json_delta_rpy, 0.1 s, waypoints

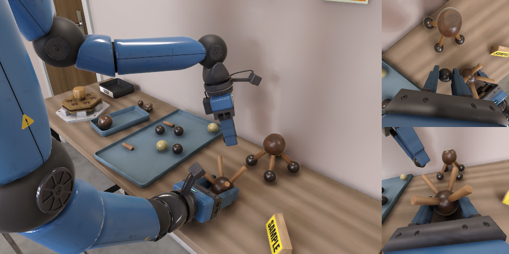R 460 -37 829, 92 25 -29, 26 -97 0, 58. L 542 38 903, 12 -22 -97, -59 -80 11, 32. Base. Camera 116 -488 1327, 44 75 -50, 85 -52 -4

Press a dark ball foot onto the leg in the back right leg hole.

{"right": {"position": {"x": -0.1, "y": -0.2, "z": -2.2}, "rotation": {"roll": 0.0, "pitch": 0.4, "yaw": 0.1}, "grip": 0.51}, "left": {"position": {"x": -5.9, "y": -78.6, "z": 4.9}, "rotation": {"roll": -1.3, "pitch": 8.5, "yaw": -6.6}, "grip": 0.00}, "base": {"forward": 0.1, "left": -0.5, "turn_left": 0.0}}
